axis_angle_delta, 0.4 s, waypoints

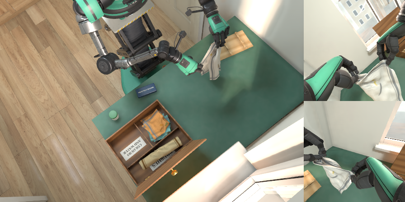R 536 71 1065, -2 53 -85, 100 8 3, 0, tips 16 45 122, 23 56 125, 5 53 123, -10 43 56, -22 41 51. L 530 197 1117, 45 -12 -88, -86 20 -47, 0, tips 16 -43 122, 23 -57 125, 6 -56 124, -10 -43 56, -22 -41 51. Base. Camera 960 -348 2203, -34 11 -93, 58 81 -12

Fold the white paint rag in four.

right position: 0.8 -0.2 2.7; rotation: -0.83 -0.54 -0.14 10.0; thumb: 0.1 1.2 -0.5; index: -0.1 -0.7 -0.3; middle: 0.0 -0.5 -0.2; ring: 0.0 0.0 0.0; little: 0.1 0.0 0.0
left position: -1.2 0.5 -1.6; rotation: -0.19 -0.80 -0.57 5.0; gripper: 0.0; thumb: 0.1 -1.0 -0.4; index: -0.1 0.6 -0.2; middle: 0.0 0.5 -0.2; ring: 0.0 0.0 0.0; little: 0.0 0.0 0.0
